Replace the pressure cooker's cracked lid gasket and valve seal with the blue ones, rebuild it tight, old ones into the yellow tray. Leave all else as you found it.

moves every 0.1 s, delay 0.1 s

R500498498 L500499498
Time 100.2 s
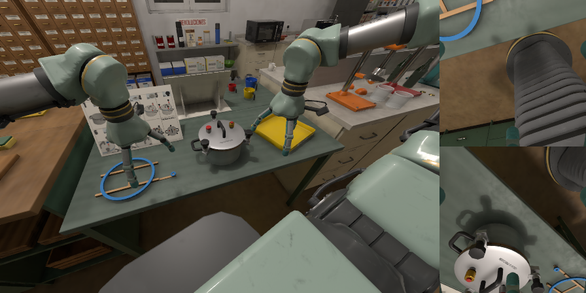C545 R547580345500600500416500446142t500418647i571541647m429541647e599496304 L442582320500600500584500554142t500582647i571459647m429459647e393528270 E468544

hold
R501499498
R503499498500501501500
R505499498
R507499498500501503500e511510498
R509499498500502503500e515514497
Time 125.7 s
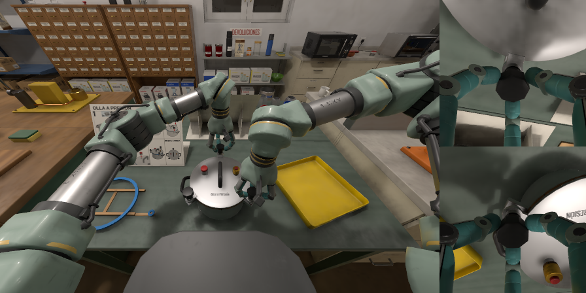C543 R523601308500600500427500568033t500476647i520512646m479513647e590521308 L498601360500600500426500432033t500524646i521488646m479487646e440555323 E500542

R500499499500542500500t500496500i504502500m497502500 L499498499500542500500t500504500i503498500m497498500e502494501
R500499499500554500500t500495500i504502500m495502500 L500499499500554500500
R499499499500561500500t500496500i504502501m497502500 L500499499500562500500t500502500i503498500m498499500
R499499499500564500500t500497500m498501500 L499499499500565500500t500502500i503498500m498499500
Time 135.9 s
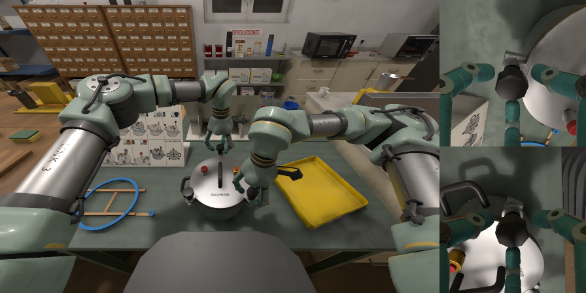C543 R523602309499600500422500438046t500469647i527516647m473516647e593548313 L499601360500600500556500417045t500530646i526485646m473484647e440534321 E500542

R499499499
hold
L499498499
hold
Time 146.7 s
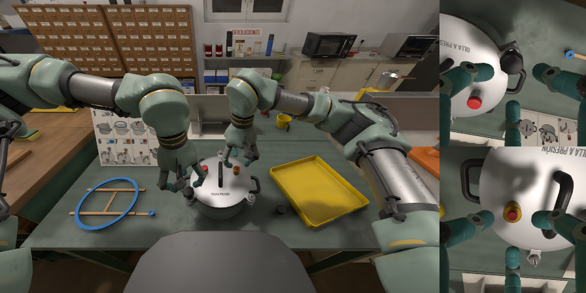C543 R513592333500600499408500540045t500469647i526516646m473515646e580548319 L473590309500600500426500433047t500532646i527485646m472484646e404521307 E500542

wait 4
R501499499 L501499499
hold
hold
R501506498500503500500 L501506499500502500500
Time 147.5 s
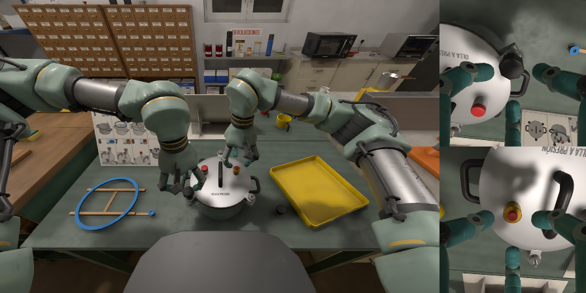C543 R513593333500600499408500540045t500469647i526516646m473515646e580548319 L474590309500600500424500435047t500532646i527485646m472484646e404521308 E500542

R501513498500505500500 L502514498500505500500
R501522498500506500500 L502523498500506500500
R501526499501505500500 L502527498500506500500
R501524499500504500500 L501524499
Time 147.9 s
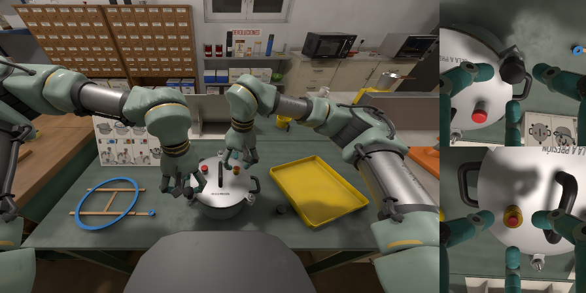C543 R513596333500600499410500543045t500469647i526516646m473515646e581551319 L474594309500600500421500438047t500532646i527485646m472484646e405524309 E500542

R500517499 L500518499
R500509499 L500509499
hold
hold
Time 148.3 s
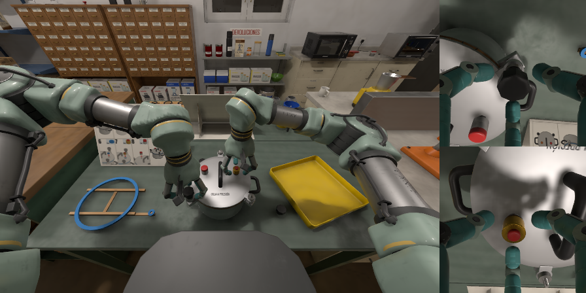C543 R513603333500600499412500547045t500469647i526516646m473515646e581556319 L474602309500600499419500441047t500532646i527485646m472484646e406528311 E500542

hold
Lt500496500i497501500m503502500
Lt500489500i491505500m510506500
Lt500489500i491505500
Lt500492497i490506496m511506496
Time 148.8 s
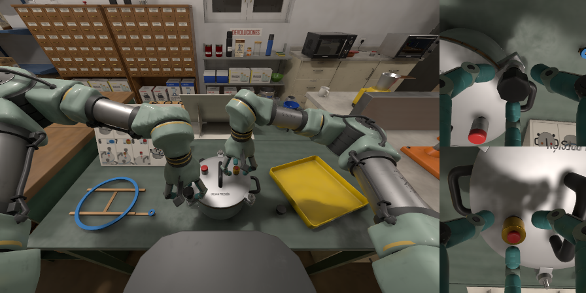C543 R514604333500600499411500546045t500469647i526516646m473515646e581557319 L474602309500600500419500441036t500526647i523487646m477487647e406528311 E500542

Lt500482491i478513487m523513486
Lt500471482i466519474m535521472
Lt500469481i465520472m537522470
Lt500470482m536521471
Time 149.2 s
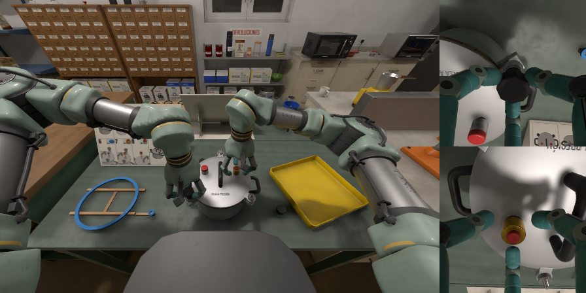C543 R514604333500600499411500546045t500469647i526516646m473515646e581557319 L474602309500600500420500441028t500522645i518490645m480489645e406528311 E500542

Lt500475487i471516480m531518478
Lt500480490i476514485m527516483
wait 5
L501497499
hold
hold
R500499498501498500500t500508500i494496500m507496500 L500497499501499500500
R500499498501497500500t500512500i491494500m510494500 L500497499501497500500t500478488i474514483m528517481
R500499499500494500500t500512500m510494500 L500497499500494500500t500474486i470516479m531519477
R501498499500492500500t500505500i492495500m506497500 L501497499500492500500t500472484i467518475m534521473
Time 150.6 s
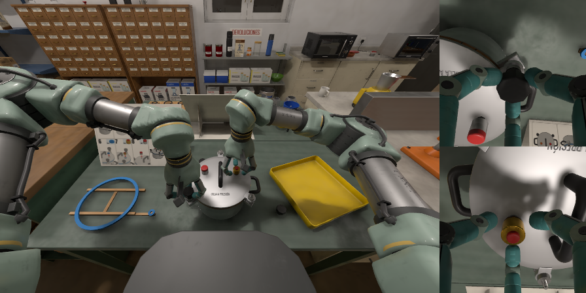C543 R513604333500600500410500545031t500478647i521512646m480512647e581557319 L474602309500600500421500439028t500523645i519490645m480489645e406528311 E500542

R500498499500487500500t500504500i497498500m504498500 L501497499500486500500t500470482i465519473m536522471
R500498499500481500500t500501500i497498501m499500500 L501497498500480500500i465518473m535523471
R500499499500471501500t500505498i496497498m506497497 L501497498500471500500m534523471
R501499499500462501500t500510495i490494494m512493494 L501497498500462500500i463515473m532525472
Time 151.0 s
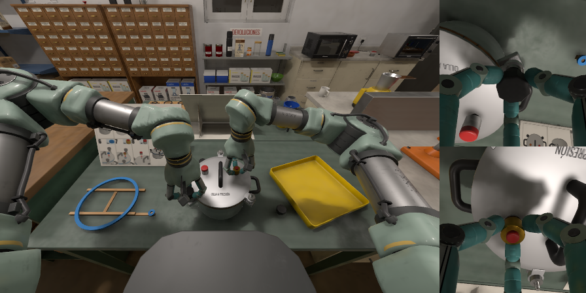C543 R513604333500600499404500529023t500481647i517510647m482510647e581555318 L474602309500600500432500427028t500523645i521493645m484487645e406529311 E500542

R501499499500450501500t500512494i488493492m515492492 L501497499500450500500i461514472m529526472
R501498499501442500500m514493493 L500497499501441500500i459512472m528527473
R500497499501436500500t500508497i492495496m512494495 L500497499501435500500
R500497498501434500500 L500497499501433501500
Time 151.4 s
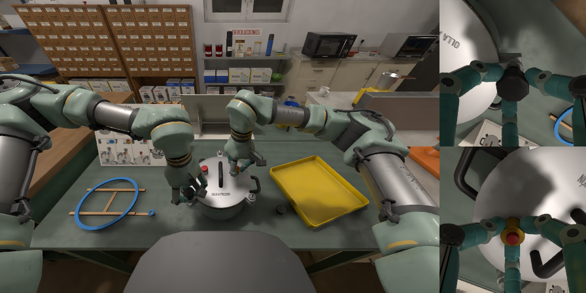C543 R514604333500600500404500473019t500483646i515509645m483509646e582550318 L474602309500600500481500402028t500523645i521492645m483487645e405533312 E500542

R500497498500433500500t500509496m512494494 L500497499500432500500
R500498498500433500500t500510495i490494495m514493493 L500497499500432500500m532525471e499517503
R500498498500433500500t500512494i488493493m516492491 L499497499500433500500i464516473
R499497498500433500500m517492491 L499497499500433501500
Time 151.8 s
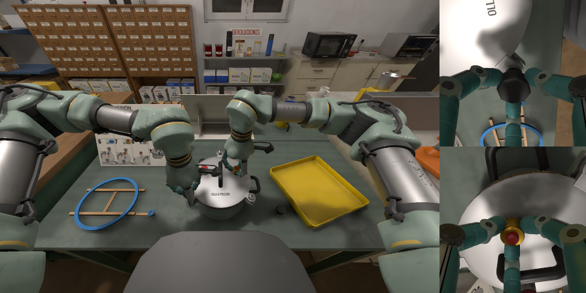C543 R513604333500600500450500414019t500483646i515509645m483509646e582544317 L474602309501600500556500417028t500523645i517489645m479490645e404538312 E500542

R500497498500433500500 L499497498500433501500i466517474m536523470
R500497497500433500500 L499497498500433500500
R500497498500433500500 L500497498501433500500
R500497498500433500500 L500497498500433500500
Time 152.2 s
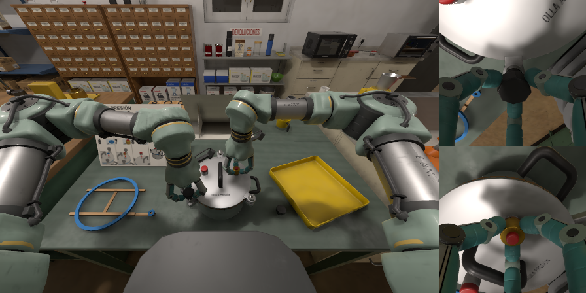C543 R514604333500600500525500403019t500483646i515508645m484509646e582539317 L474602309500600500598500480028t500523645i517489644m479490645e404543313 E500542

R500497498500433501500 L501497498500433500500e502519502
R500497498500433501500 L501497498500433500500i467518474m537522470
R500497498500433501500 L501497498501433500500
R500497498500433500500 L501497499500433501500
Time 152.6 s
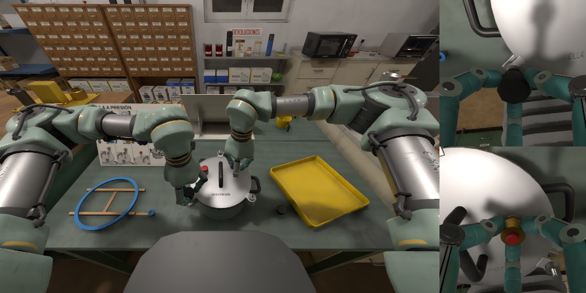C543 R514603333500600500580500440019t500483646i516508645m484509646e582535316 L474601309501600500589500546028t500522645i517489644m479490645e405547313 E500542

R500497498500433500500e496493501 L501497499500433500500e504520502
R501497498501433500500 L502497499500433500500
R501497498500433501500 L502497499501433500500t500471483i468519474
R501497498500433501500i486494493m515490491 L502497500501434500500
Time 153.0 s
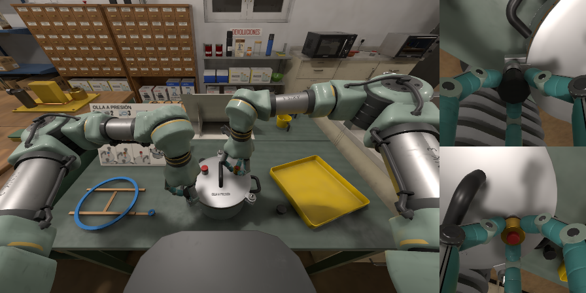C543 R513604333500600500597500523019t500483646i516508645m484510646e581532316 L474602309500600499522501597028t500522645i517489645m479489646e406556314 E500542

R501497498500434500500 L502497500501434500500
R501497498501434500500 L502497500500433500500
R501497498501433500500 L502497500500433500500
R501497499500433500500 L502497500500433500500e503508501
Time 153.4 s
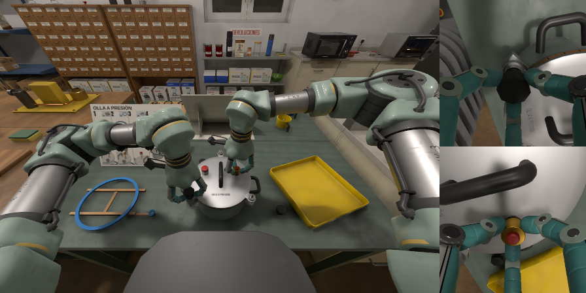C543 R513604333500600500554500584019t500483646i515509645m484509646e580529315 L474602309501600500448501586028t500522645i517489645m479489645e408563315 E500542

R501497499500433500500 L502497500500433501500e501499501
R501497499500434500500 L501497500500434501500
R501497499500440500500 L501497500500441500500e499497499
R501498499500450500500 L501497500501450500500
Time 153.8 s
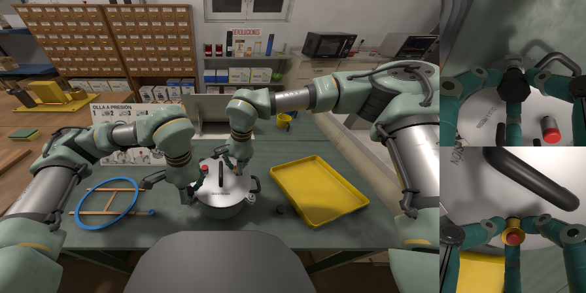C543 R513603333500600500481500598019t500483646i515509645m484509646e579526315 L474602309500600500403500525028t500522645i517490645m479490645e408563315 E500542

R501497499500468500500 L501497499501468500500
Rt500511495i489494495m514492493
Rt500508497i492496497m511494495 L501497499500495500500t500473485i470518477m535521473
Lt500478489i476514484m529518480
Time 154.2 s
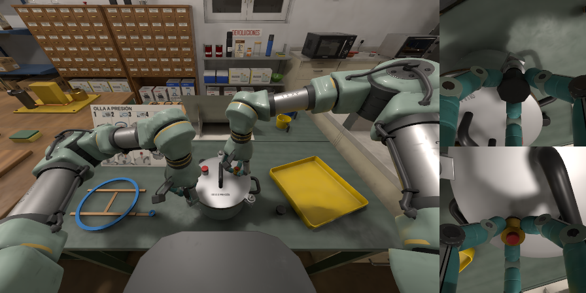C543 R513605333500600499447500585019t500483646i515509645m484509646e579526315 L474603309500600500401500489028t500523645i517490644m479490645e408565315 E500542

Rt500508496m511494494 Lt500480490i478513486m527517482
Rt500506497i493497497m509495496 Lt500484493i482510490m521513488
R500498499500501500500t500502499i498499499m503498499 L501497499500502500500t500494498i493504497m508505497
R500498499500504500500t500499500i501500500m499500500 L501497499500505500500t500501500i500499500m499500500
R500498499500514500500t500498500i502501500m498501500 L500498499500514500500t500502500i501499500m499499500
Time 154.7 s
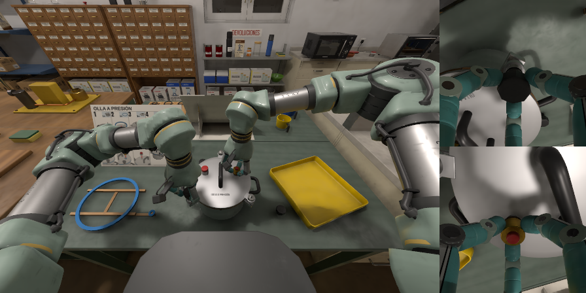C543 R513604333500600499447500585020t500482646i516509646m483509646e579526315 L474603309500600500401500489029t500524646i518490645m479489646e408565315 E500542

R501498499500526500500t500497500i503502500m497502500 L500498499500526500500t500502499i502499499m498498499
R501498499500542500500t500496500i503503500m497502500 L500498499500542500500t500503499i503499499m498498499
R501499499500554500500t500495500i504503500m497502500 L500499499500554500500m498498500
R500499499500562500500 L500499499500562500500t500501500i502499500
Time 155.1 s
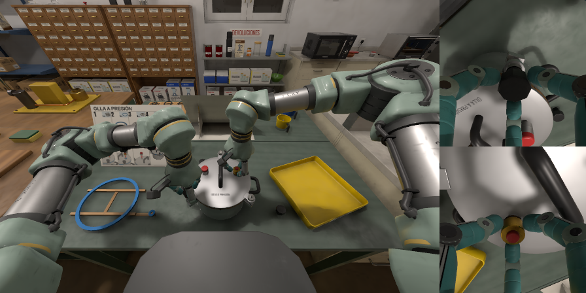C543 R513604333500600499477501597029t500478647i519511646m480511647e579527315 L474602309500600500402500522036t500527645i521488645m476488645e407560315 E500542

R500499498500564500500 L500499499500564500500t500501501i504498501m498498501
R500499498500565500500 L500498499500565500500t500502501i504498502
R500499498500565500500 L500498499500565500500t500502501i504498502m498498501
R501499499500566500500 L500499499500565500500i503498501
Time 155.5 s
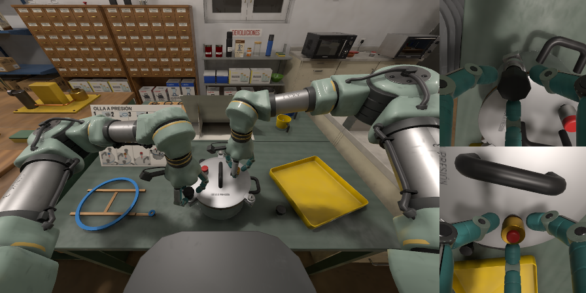C543 R513604333500600500548501588034t500475647i522513646m479512647e580530316 L474602309500600500443500582042t500529646i524486646m474486646e405553314 E500542

R500498499500566500500 L500499498500565500500m499499500
R501499499500566499500 L500499499500565500500t500501500
R500499499500565499500 L500498499500565500500
R500499499500565500500 L500498499500566500500
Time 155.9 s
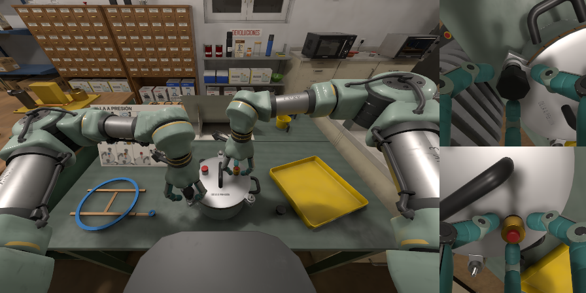C543 R513604333500600500592501539034t500475647i522513646m479512647e581532316 L474602309500600500505500600045t500530646i527485646m473485647e405548314 E500542

R500499499500565500500 L500498499500566500500
R500498499500565500500 L500499499500566499500
R500498499500565500500 L500499499500565500500
R500498499500566500500 L500499499500565500500e499490498
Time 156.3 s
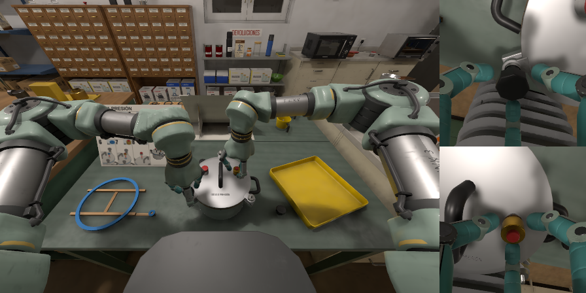C543 R513604333500600500594500465034t500475647i522513646m479512647e581535317 L474602309500600500573500569046t500531646i527484646m473485646e405542313 E500542

R500499499500566500500 L500498499500565500500
R500499499500566500500 L500499499500565500500
R500499499500565500500 L500498499500565500500
R500498498500565500500 L500499499500565500500
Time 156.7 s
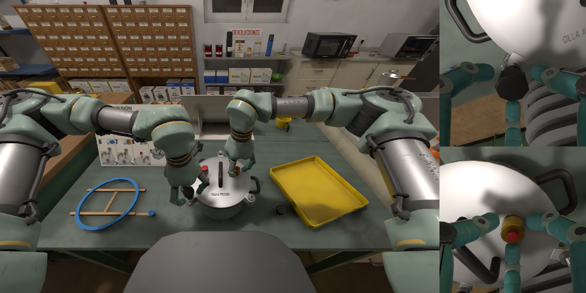C543 R513604333499600500544500410034t500475647i522513646m479512647e582539317 L474602309500600500600500500046t500531646i527484646m473485646e405537313 E500542

R500499498500565500500 L500498499500566500500
R501499499499565499500 L500499499500566500500
R500499499499566500500 L500498499500566500500
R500499499499566500500 L500499499499565500500
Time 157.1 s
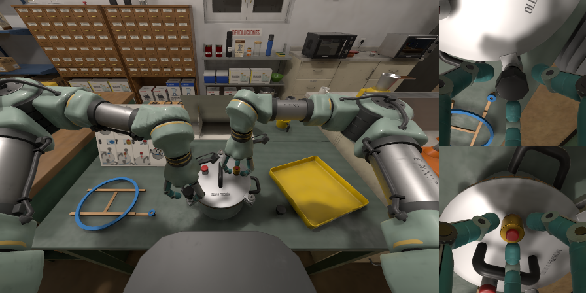C543 R513604333499600500471500404034t500475647i522513646m479512647e582543318 L474602309500600500573500431046t500531646i527484646m473485646e405532312 E500542

R500499499500564500500 L500499499499564500500
R500499499500558499500 L500499499500558500500
R500499499500548499500 L500498499500549499500
R500498499500532500500 L500498499500531500500
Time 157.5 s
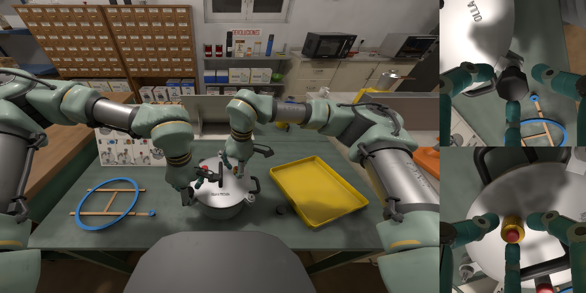C543 R513604333500600500410500456034t500475647i522513646m479512647e582549318 L474602309500600500500500400046t500531646i527484646m473485646e405528310 E500542

L500499499500516500500
hold
hold
hold
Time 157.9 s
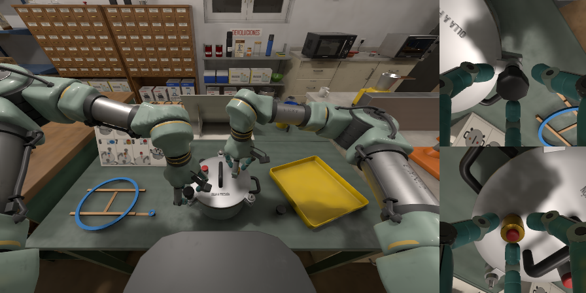C543 R513603333499600500403499475034t500475647i522513646m479512647e582550318 L474602309500600500480500402046t500531646i527484646m473485646e406527310 E500542

hold
hold
hold
L500499498
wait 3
R500499499500499500500t500504500i497498500m504498500 L500499499500498500500t500497500i497502500m504502500
R500499499500497500500t500505500m505497500 L500499499500496500500t500490500i492505500
R500499499500493500500t500505500 L500499499500493500500i495503500m504502500
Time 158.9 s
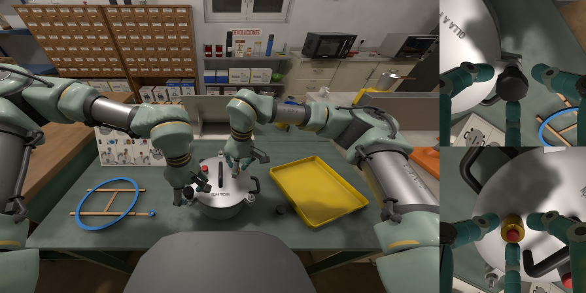C543 R513603333499600500403499475031t500477647i521512646m480512647e582550318 L474602309500600500481500402043t500529646i526485646m474486646e406527310 E500542

R500499498500489500500t500505500i496498500m505497500 L500499499500489500500t500496500i496502500m504502500
R500499498500479500500t500504500 L500499499500479500500t500501500i500499500m504502500
R500499499501468500500t500500499i496498501m501500500 L500499499500468500500i500499500m504502500
R500499499501453500500t500502499i500499500m503499499 L500499499500453500500t500497499i496502499m503501499
